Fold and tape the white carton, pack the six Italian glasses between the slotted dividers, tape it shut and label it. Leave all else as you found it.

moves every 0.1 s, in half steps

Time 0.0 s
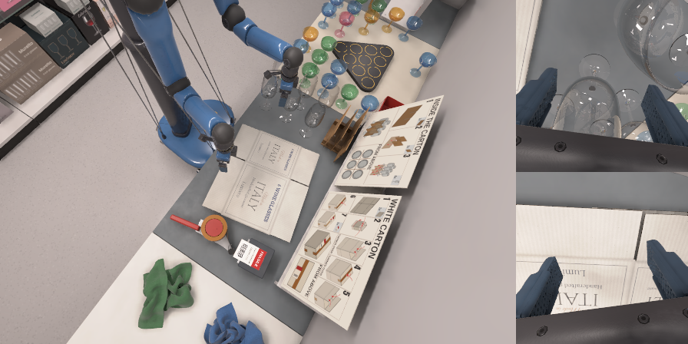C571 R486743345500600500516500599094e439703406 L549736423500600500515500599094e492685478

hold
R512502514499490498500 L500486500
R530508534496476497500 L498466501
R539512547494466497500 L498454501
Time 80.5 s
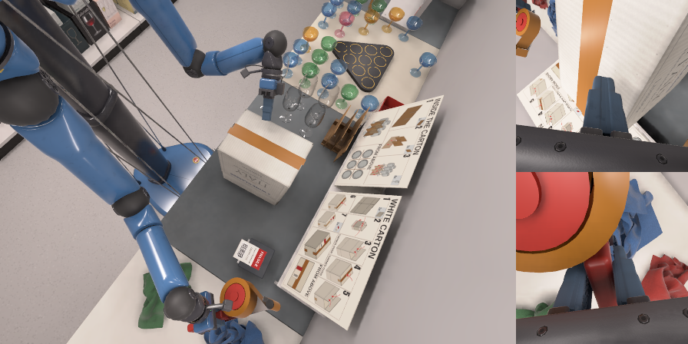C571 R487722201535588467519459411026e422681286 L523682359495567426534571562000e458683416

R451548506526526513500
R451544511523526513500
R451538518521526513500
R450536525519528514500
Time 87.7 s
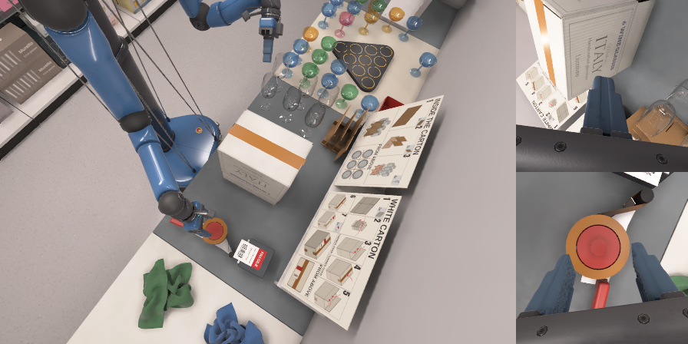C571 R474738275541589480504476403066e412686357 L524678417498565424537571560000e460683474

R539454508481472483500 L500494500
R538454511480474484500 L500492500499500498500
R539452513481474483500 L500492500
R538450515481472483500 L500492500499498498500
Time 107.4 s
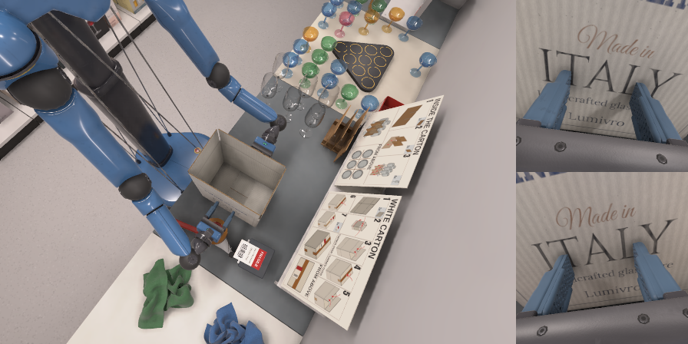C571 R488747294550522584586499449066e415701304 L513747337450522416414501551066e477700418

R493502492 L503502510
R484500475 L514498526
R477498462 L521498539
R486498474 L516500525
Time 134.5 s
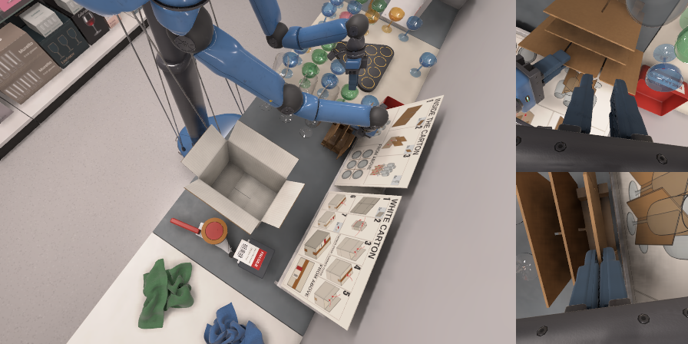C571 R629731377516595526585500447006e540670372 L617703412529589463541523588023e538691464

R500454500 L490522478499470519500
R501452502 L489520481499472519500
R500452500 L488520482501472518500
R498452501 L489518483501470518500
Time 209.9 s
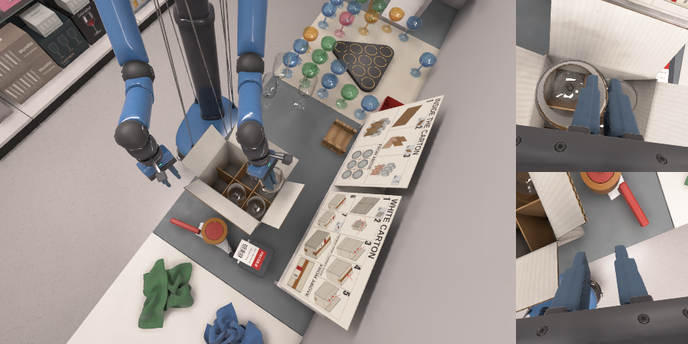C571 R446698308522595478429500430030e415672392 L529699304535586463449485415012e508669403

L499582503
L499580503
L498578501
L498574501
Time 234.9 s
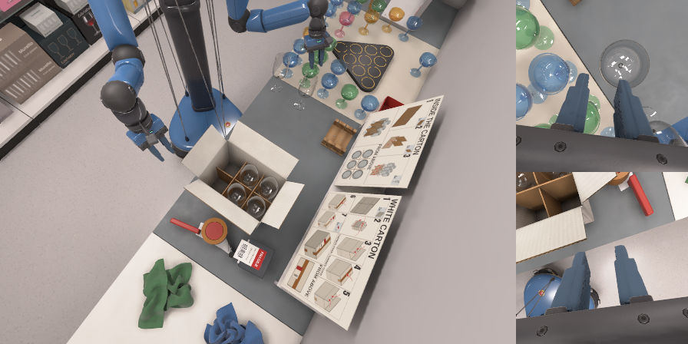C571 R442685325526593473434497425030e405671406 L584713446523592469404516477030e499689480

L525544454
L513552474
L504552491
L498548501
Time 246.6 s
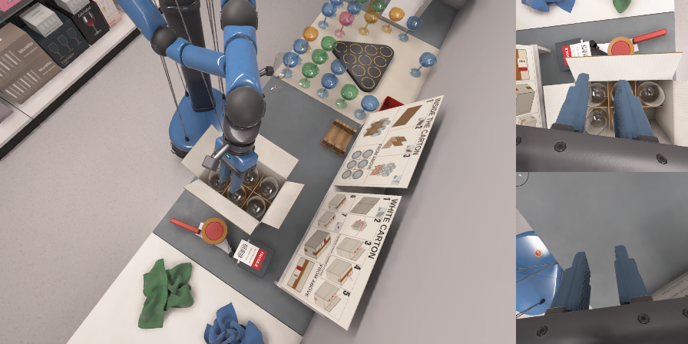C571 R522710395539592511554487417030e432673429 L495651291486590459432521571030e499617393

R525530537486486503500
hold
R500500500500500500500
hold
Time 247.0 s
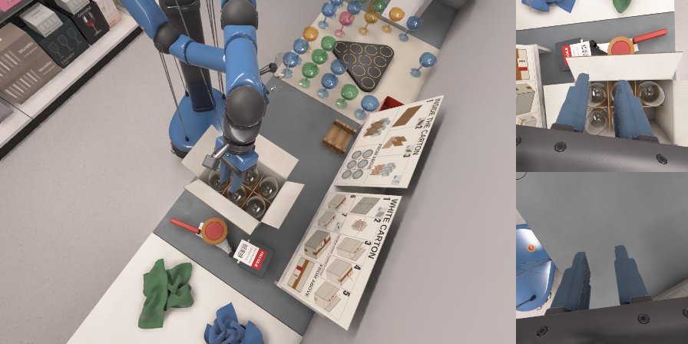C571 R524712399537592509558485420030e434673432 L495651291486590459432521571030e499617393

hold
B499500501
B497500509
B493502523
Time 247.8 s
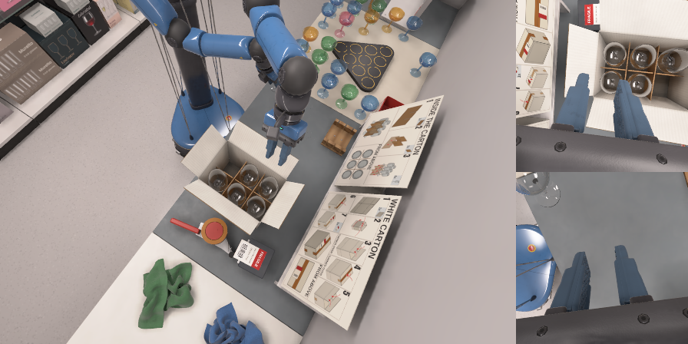C571 R539712424535592516572485432030e443673439 L531651314493590458420521557030e513617411

B479504566
B482504561
B484503553
B488502541
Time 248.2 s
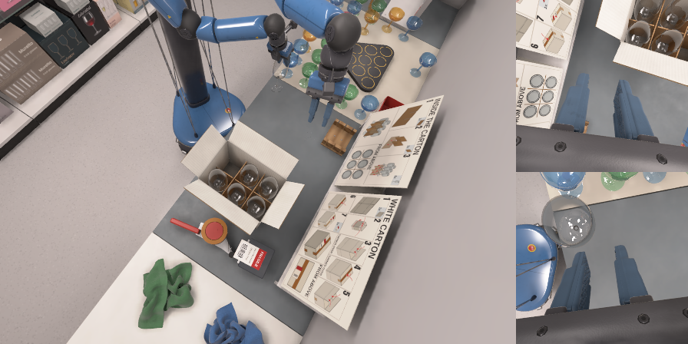C571 R548712452531592521583485446030e451673450 L559650342501590457412521542030e526617435

B492502526
B497501511
hold
hold
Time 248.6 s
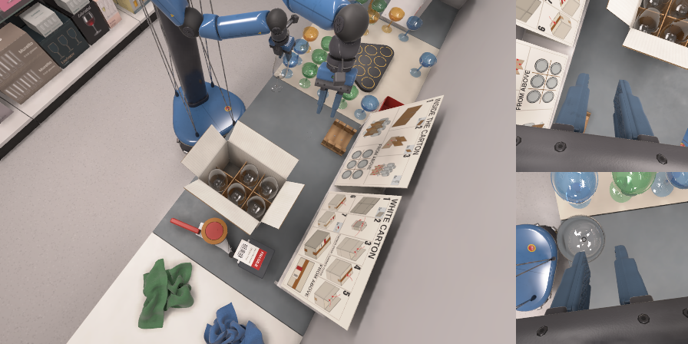C571 R549712457531592523584485449030e453673453 L564651347502590457410521539030e528617442

hold
hold
hold
hold
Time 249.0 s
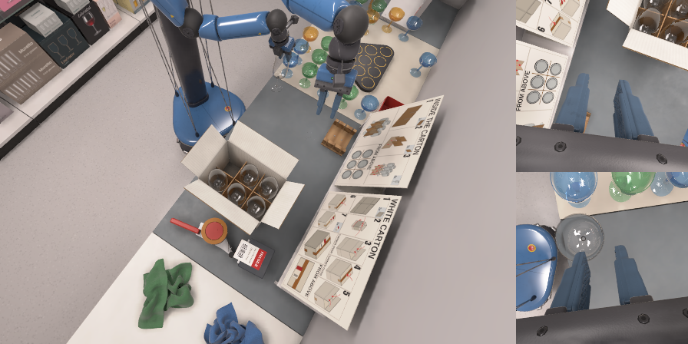C571 R549712457531592523584485448030e453673453 L564651347502590457410521539030e528617442

hold
hold
hold
R518518520
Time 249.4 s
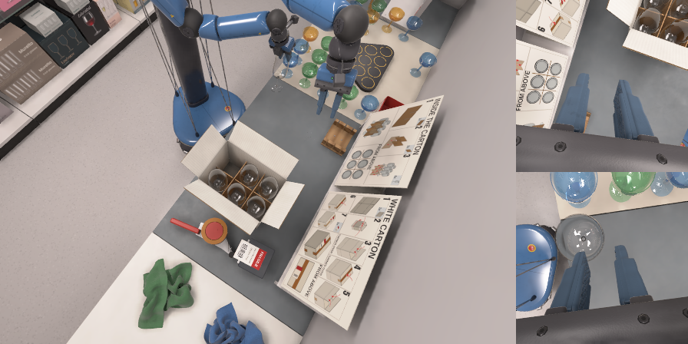C571 R550712457531592523584485448030e453673453 L564651346502590457410521539030e528617442

R535536538
R529544532
R514546517
R504548507
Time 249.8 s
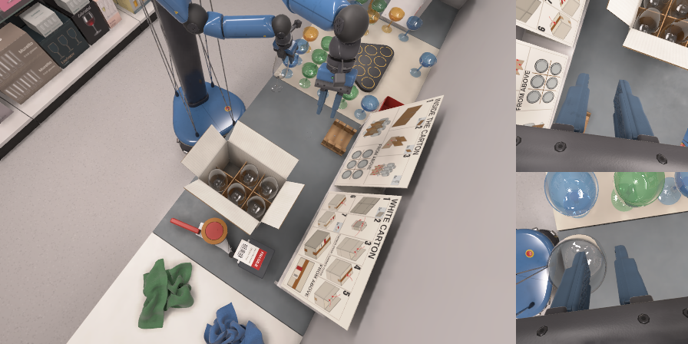C571 R555723463530593523584485448030e457670455 L564651347502590457410521539030e528617442

R500544500
R497526499
hold
hold
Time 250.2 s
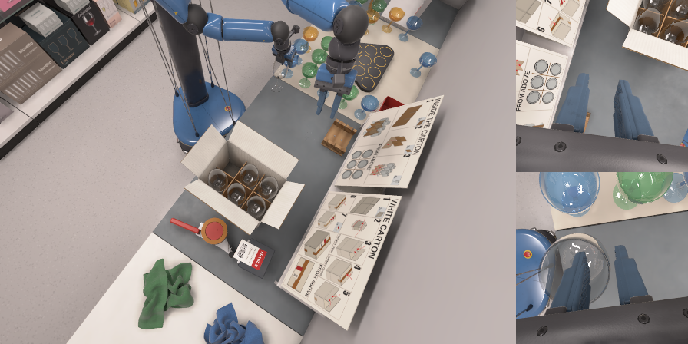C571 R554728462531592523584485448030e457670455 L563651346502590457410521539030e528617442

R501500502500500500470
hold
hold
hold
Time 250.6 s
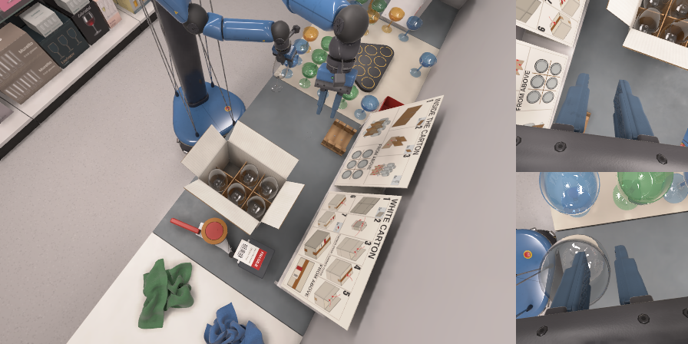C571 R555728463531592523584485448023e457670455 L564651347502590457410521539030e528617442

hold
hold
hold
hold
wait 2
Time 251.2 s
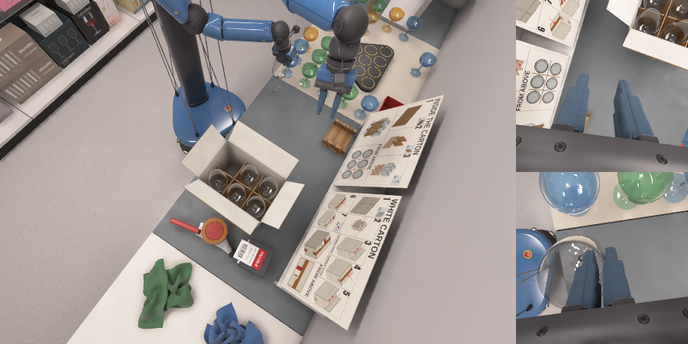C571 R555728463531592523584485449010e457670455 L564651347502590457410521539030e528617442

hold
hold
R501498502 L501498502
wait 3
R500462500
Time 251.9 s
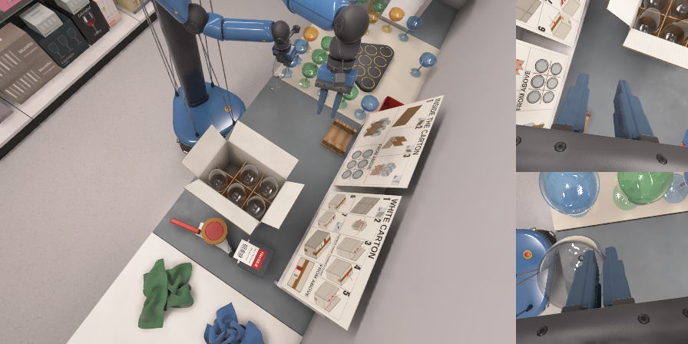C571 R555728463531592523584485449010e457670455 L564651347502590457410521539030e528617442

R497426495502500499500
R488422470507504501500
R480438443514510504500
R474456420517514506500
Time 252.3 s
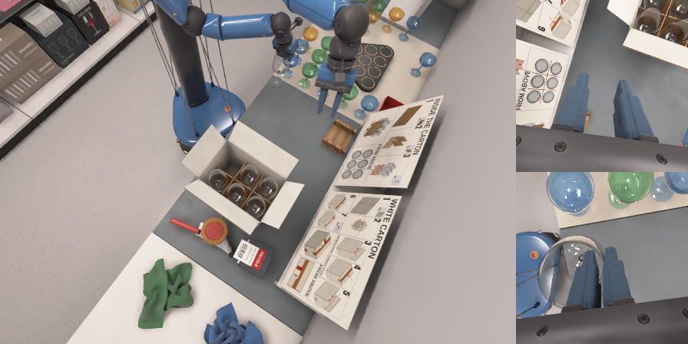C571 R553713457531591526582488445010e456670451 L564650347502590457410521539030e528617442

R472468408519516506500
R473468405521516500500
R474460407519514497500
R477452412515512494500
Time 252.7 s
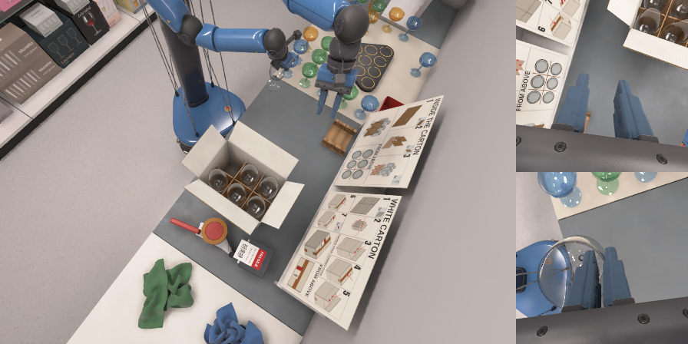C571 R547705436534587536575498434010e453671441 L564651347502590457410521539030e528617442

R480444415514510492500
R481440417512510489500
R482434418508510486500
R482434421508508486500
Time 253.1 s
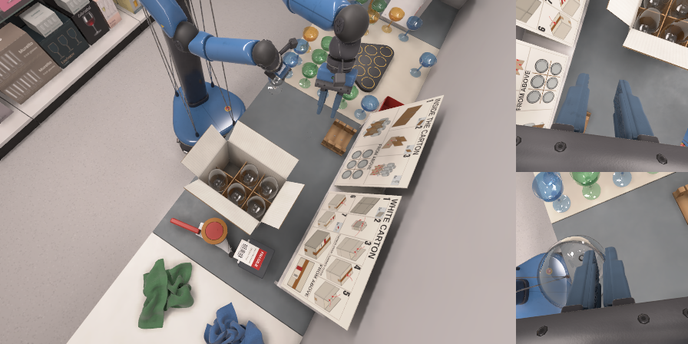C571 R543692417544580541570498429010e451669431 L564651347502590457410521539030e528617442

R483430420506506485500
R483430423503506485500
R481428424500506484500
R477428426499504482500
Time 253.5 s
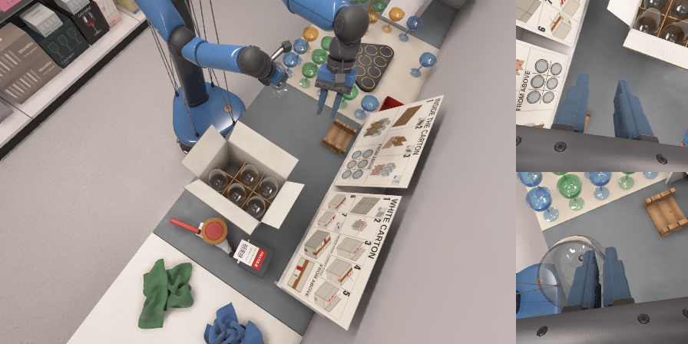C571 R539677399555573541566492425010e449666421 L564651347502590457410521539030e528617442

R476426427498504483500
R475428425496506484500
R472428424494506485500
R470430425494504485500
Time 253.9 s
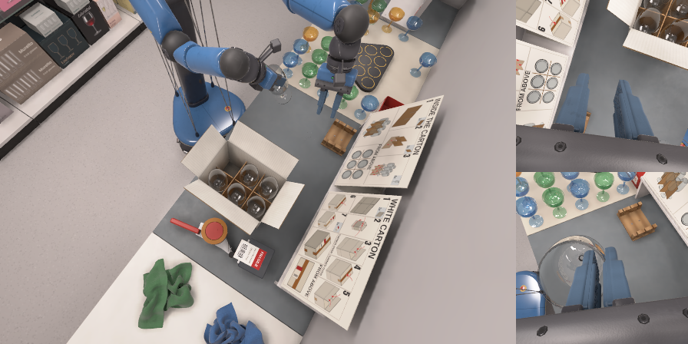C571 R533661382565567536562482423010e447661412 L564651347502590457410521539030e528617442

R467432424492504486500
R466436423491506489500
R463438420492508490500
R459444417491508491500
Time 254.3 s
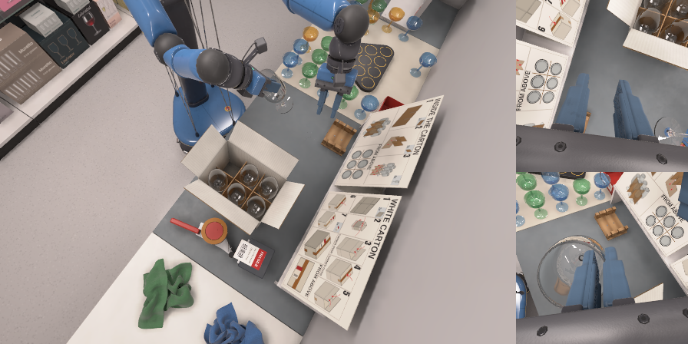C571 R526647365572563529556472422010e444654401 L564651347502590457410521539030e528617442

R456452417492508493500
R451460415495508498500
R447470413495510503500
R443484413497512506500
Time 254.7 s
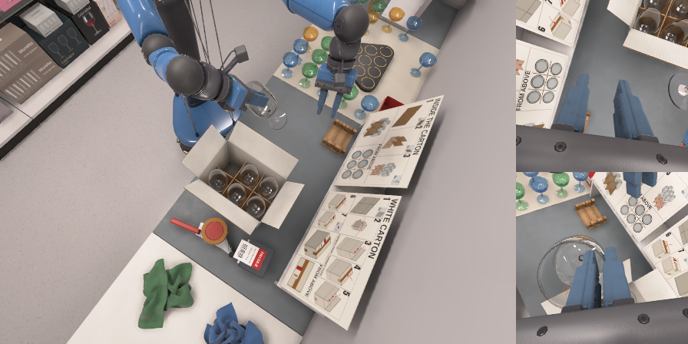C571 R515638345575563521551467420010e439646391 L564651347502590457410521539030e528617442

R439496415499512507500
R434510418504512511500
R429522425508512514500
R425536434510512518500
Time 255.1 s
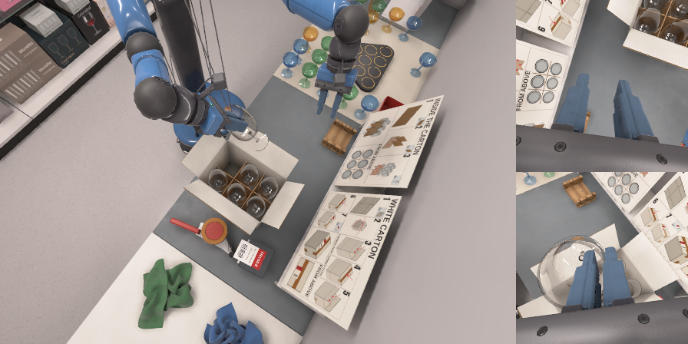C571 R501640327571569517546473415010e433637383 L564651347502590457410521539030e528617442

R427548447511510519500
R446564473507508521500
R470576500500506521500
R497582524495504521500
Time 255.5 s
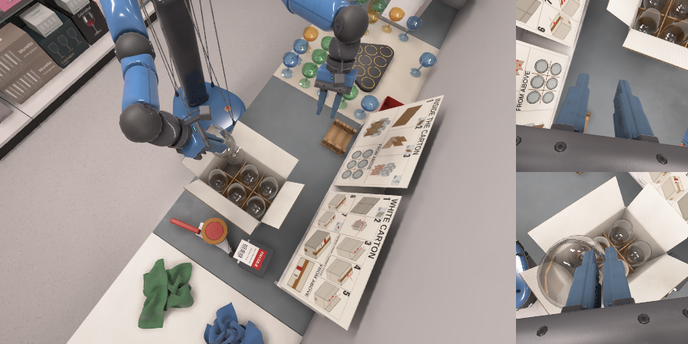C571 R489655320560578516544484412010e429637381 L564651346502590457410521539030e528617442

R513580536492502518500
R519574535491500516500
R519568531491500516500
R518564524493500516500
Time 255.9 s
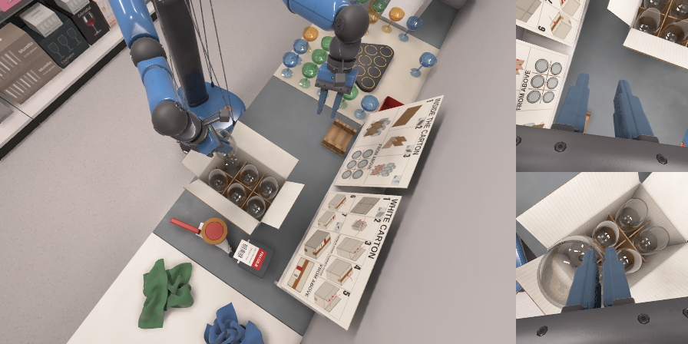C571 R492672327549587509545484412010e433648390 L564651347502590457410521539030e528617442

R518560520494500515500
R511536512496500509500
R503510505
R499498503
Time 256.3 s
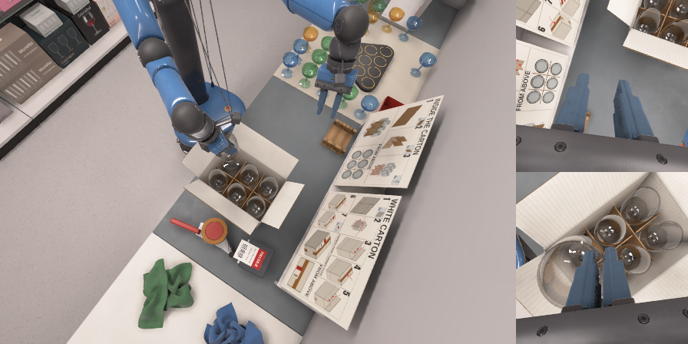C571 R495681329543590506546484413010e435652394 L564651347502590457410521539030e528617442

hold
hold
hold
R509508509498500508500
R517520518495500516500
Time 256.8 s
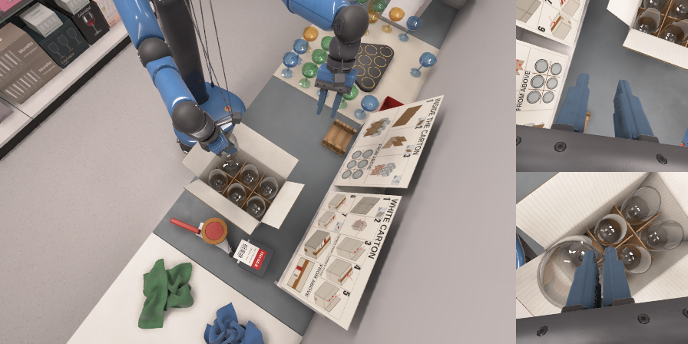C571 R495681330541591506547485413010e436652394 L564651347502590457410521539030e528617442

R513534516
R504546507499500503500
R499560503
R497568499
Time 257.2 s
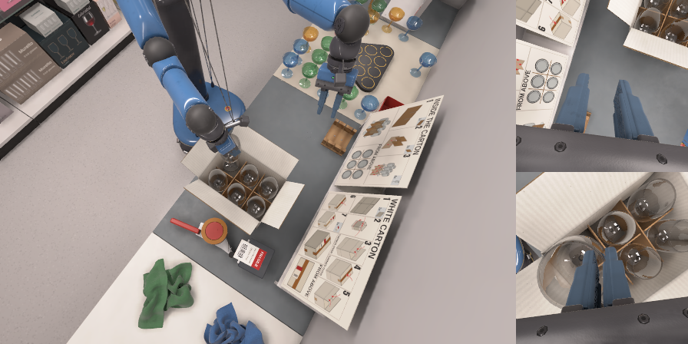C571 R497692332536593504548486413010e437654397 L564651347502590457410521539030e528617442

R497572499
R498574501
R499574503
R501572502
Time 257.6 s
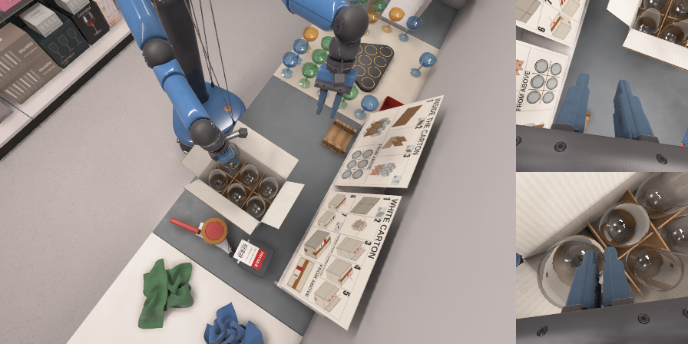C571 R497709332536593505548486413010e436657399 L564651347502590457410521539030e528617442

R501568502
R498562501
R498550501
R498536501
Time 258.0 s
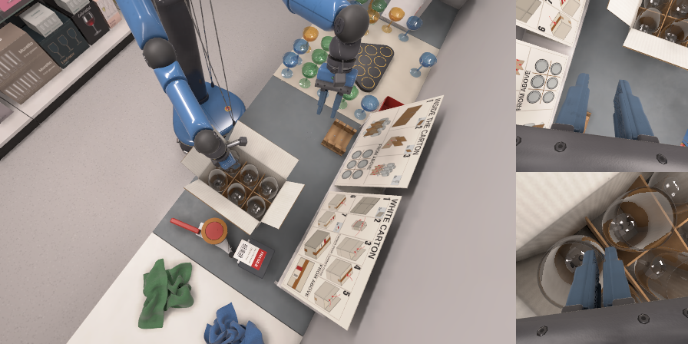C571 R497723332536593505548486413010e437656398 L564651347502590457410521539030e528617442

R498518501
hold
hold
hold
R501498502500500500511
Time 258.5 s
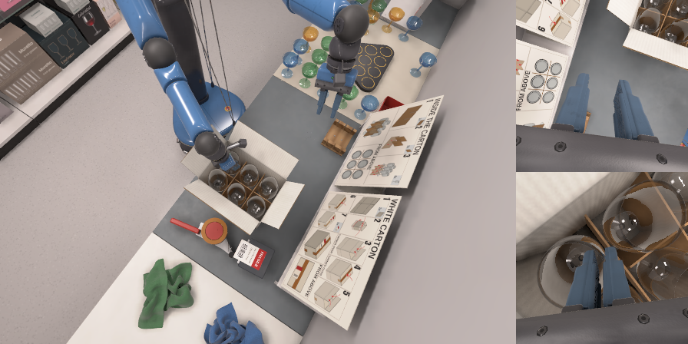C571 R497726332536593504548486413010e437655397 L564651347502590457410521539030e528617442

hold
hold
R498498501
hold
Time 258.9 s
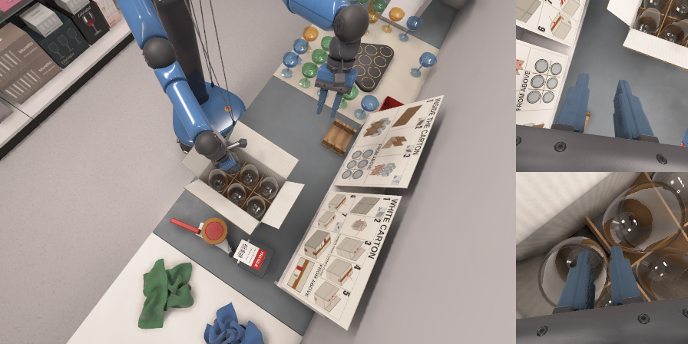C571 R497726332536593504548486413021e437655397 L564651347502590457410521539030e528617442

hold
R500462500 L502504504500500500510
R503422496500500500506 L504508507502502499520
R509404484 L506510511
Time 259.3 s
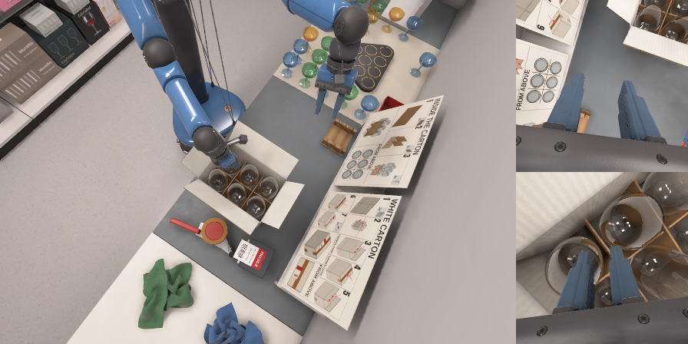C571 R498715331536593504548485413021e436656398 L564652347502591458411521540047e529618442

R517406472498496501509 L506508511502502499520
R515426473494486501500 L505510509
R511452483488476502500 L505510509499502498510
R503476494483470502500 L504512507
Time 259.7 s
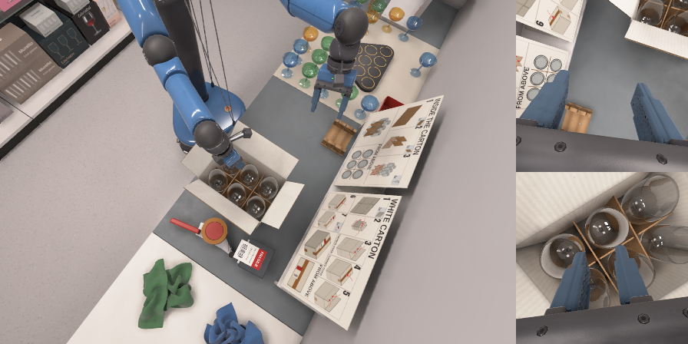C571 R501701326535594502559480421030e440649394 L566654350503591458411522541070e529621443

R497488504482468501491 L502510508502502499510
R494496510482468501500 L503508510
R494494510480468502479 L503508510502502499509
R494494510480468502500 L503510510
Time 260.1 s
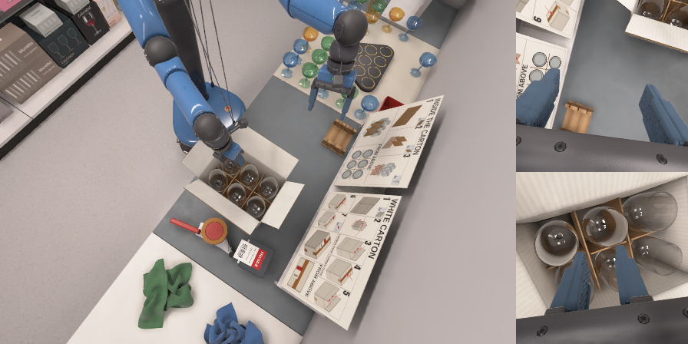C571 R499699328534594497576471442024e439653397 L566657351503591459412522543089e529623444

R495494512482468501470 L505510509502502499505
R493492513482468501500 L505510509
R493492513481466503500 L503510510
R493492516481466503500 L503510510501502497500
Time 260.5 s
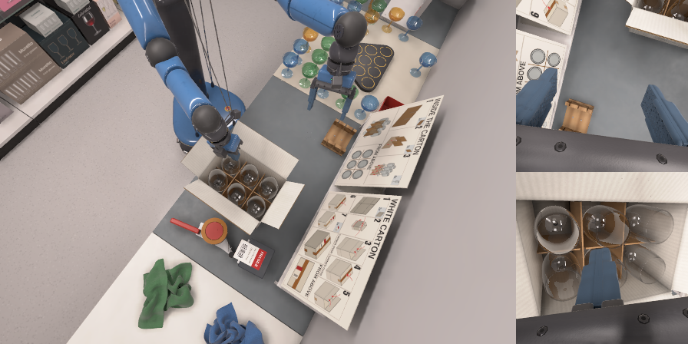C571 R498698330534594492588465468000e437659401 L567659353503592460413522544094e530626445

R492490518483468502500 L506508511
R493490520483468502500 L504508511501502497500
R493490520481468503500 L503510510
R492492523481468503500 L505510509502502499500
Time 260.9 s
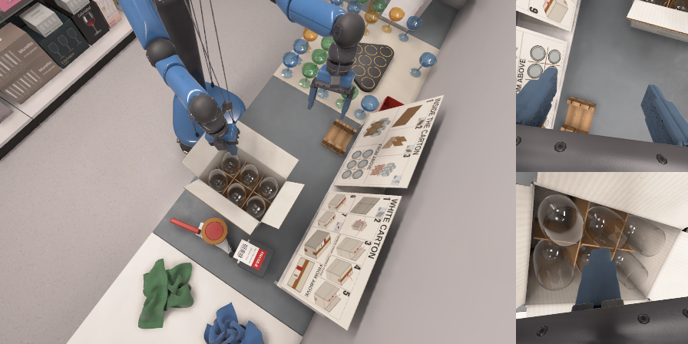C571 R496696335534593487593465496000e435664406 L568661355504592460414523545094e530629446

R490490524481468503500 L505508509502502499500
R489488526481468503500 L503508510501502497500
R490490528481468503500 L503508510501502497500
R491490530481468503500 L503510510
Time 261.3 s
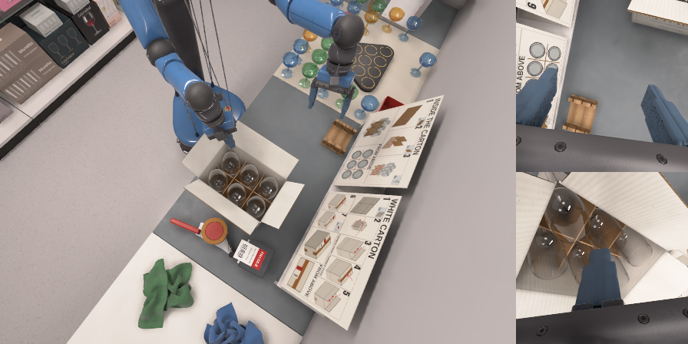C571 R494694341536592482592469524000e433669412 L569663357504592461415524547094e530631447

R491490533481468503500 L503510510502502499500
R491490533482468505500 L503510510501504497500
R491492533484470504500 L505508509
R494496522489482501500
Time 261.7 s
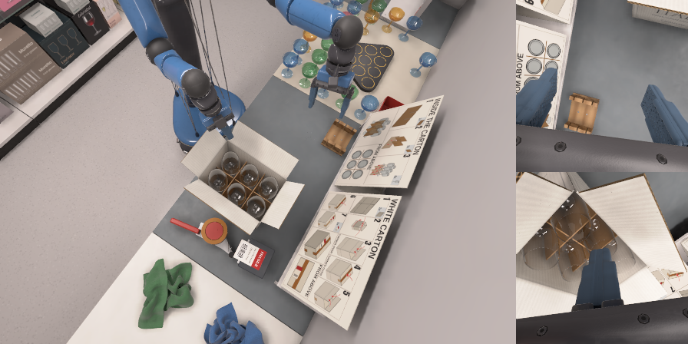C571 R492692348538590479584476548000e430674418 L570666359505592461416525548094e530634449

L501500502
hold
hold
hold
